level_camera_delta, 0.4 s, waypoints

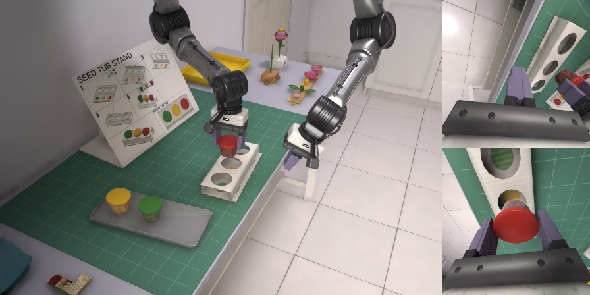R 26 671 1012, 0 100 0, -93 0 37, 63. L 187 678 918, -41 91 9, -89 -42 19, 0. Base. Camera 784, 0 57 82, 100 -1 0

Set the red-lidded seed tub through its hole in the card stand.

R537513568500500499494 L499500500500500500501 B500500500
